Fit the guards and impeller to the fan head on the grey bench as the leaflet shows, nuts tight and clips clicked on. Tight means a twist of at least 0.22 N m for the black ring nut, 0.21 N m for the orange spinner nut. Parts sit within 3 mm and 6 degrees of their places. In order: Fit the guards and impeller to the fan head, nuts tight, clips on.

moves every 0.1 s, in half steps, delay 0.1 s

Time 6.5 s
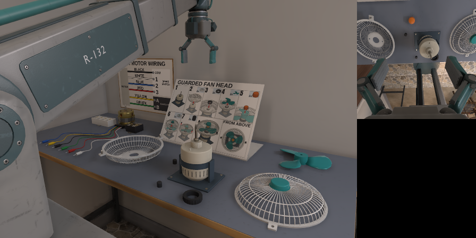C516 R512517466500600500582500443096e503468444

hold
B500505500
B500518500
B500535500
B500548500
B500554500
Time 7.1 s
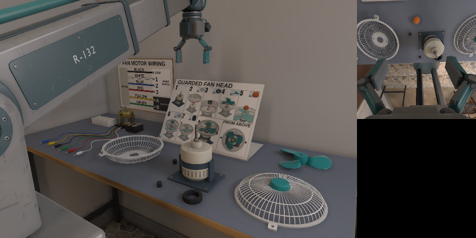C516 R505517471500600500582500443096e498468447

B500550500
B500540500
B500523500
hold
hold
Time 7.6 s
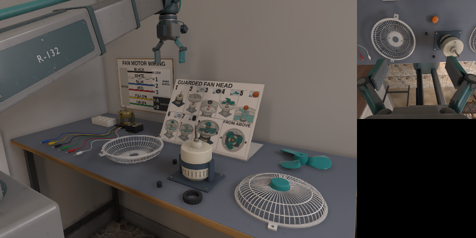C516 R488517483500600500582500443096e479468460

hold
hold
hold
hold
hold
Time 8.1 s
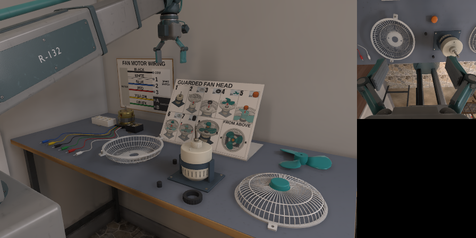C516 R489517482500600500582500443096e480468460

R483516493502502498460
R462532486505502497460
R431560473509506491460
R408580465516508488460
R389596458521510485461
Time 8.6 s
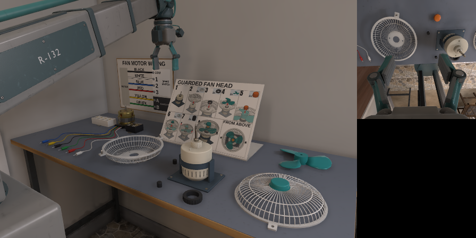C516 R482523480503600503581500442068e474472457

R382602455523512483500
R376606454526514480500
R376606454528516478500
R376606454528516478500
R376606452528516476500
